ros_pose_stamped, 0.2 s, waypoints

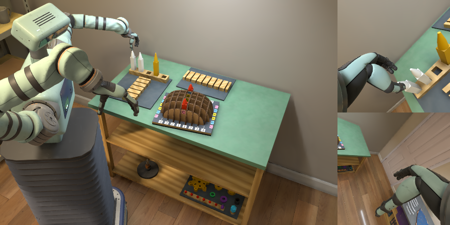R 335 -351 601, 0 0 -100, 100 0 0, 81, tips 13 -10 103, 18 89 104, 3 90 105. L 329 681 210, 0 -1 -100, -52 -86 1, 37, tips 12 -15 105, 18 -64 105, 4 -64 105. Base. Camera 443 -1022 1190, 4 74 -67, 100 -6 0
right_pose: {position: {x: 0.3354, y: -0.3512, z: 0.6007}, orientation: {x: -0.707, y: -0.707, z: 0.002, w: 0.000}}
right_gripper: {position: 0.0806}
right_thumb: {thumb_x: 0.0126, thumb_y: -0.0103, thumb_z: 0.1033}
right_index: {index_x: 0.0178, index_y: 0.0890, index_z: 0.1043}
right_middle: {middle_x: 0.0034, middle_y: 0.0896, middle_z: 0.1053}
left_pose: {position: {x: 0.3290, y: 0.6808, z: 0.2103}, orientation: {x: 0.963, y: -0.268, z: 0.004, w: 0.005}}
left_gripper: {position: 0.0369}
left_thumb: {thumb_x: 0.0124, thumb_y: -0.0145, thumb_z: 0.1049}
left_index: {index_x: 0.0176, index_y: -0.0640, index_z: 0.1055}
left_middle: {middle_x: 0.0035, middle_y: -0.0641, middle_z: 0.1053}
base: {forward: 0.0000, left: 0.0000, turn_left: 0.000}

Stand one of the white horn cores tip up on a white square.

right_pose: {position: {x: 0.3356, y: -0.3514, z: 0.6007}, orientation: {x: -0.707, y: -0.707, z: 0.002, w: 0.000}}
left_pose: {position: {x: 0.3151, y: 0.6956, z: 0.1973}, orientation: {x: 0.971, y: -0.238, z: -0.002, w: 0.002}}
left_gripper: {position: 0.0365}
left_thumb: {thumb_x: 0.0126, thumb_y: -0.0144, thumb_z: 0.1051}
left_index: {index_x: 0.0176, index_y: -0.0638, index_z: 0.1054}
left_middle: {middle_x: 0.0035, middle_y: -0.0640, middle_z: 0.1054}
base: {forward: 0.0000, left: 0.0002, turn_left: 0.000}
